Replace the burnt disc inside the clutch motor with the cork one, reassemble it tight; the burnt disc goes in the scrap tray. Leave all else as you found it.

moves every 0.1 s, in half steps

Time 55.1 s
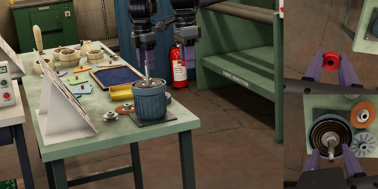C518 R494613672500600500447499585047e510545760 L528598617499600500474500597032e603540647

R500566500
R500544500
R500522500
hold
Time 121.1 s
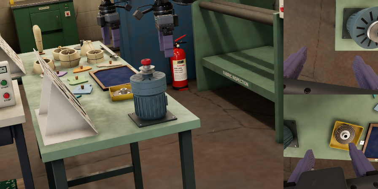C518 R460598726500600500447500585073e533538777 L513592642500600500489500599094e588540676

hold
hold
hold
hold
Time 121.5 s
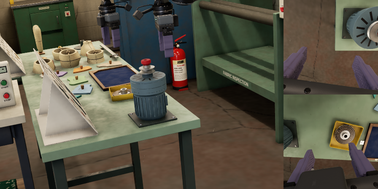C518 R460598726500600500447500585073e533538777 L513592642500600500489500599094e588540676

done
